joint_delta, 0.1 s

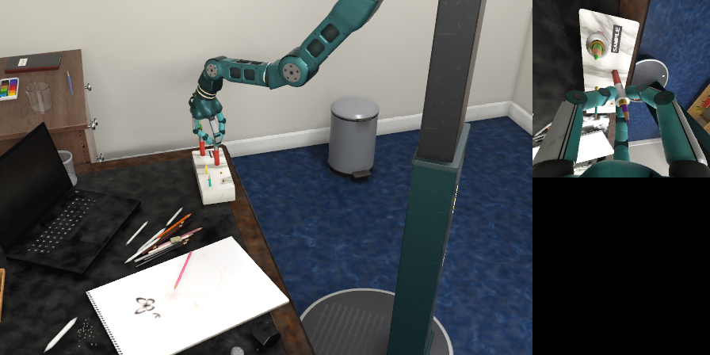R joints 6 31 54 12 -59 156, 561 -45 139, -20 -5 -98, -95 -24 20, 16, tips 0 -16 151, 14 8 151, -14 8 151. Torso joints 828. Base. Camera -240 1485 1145, 32 -77 -56, -93 -37 -1

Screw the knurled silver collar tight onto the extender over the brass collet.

R496501498461509580501t500499500i501500500m499500500 B500500500
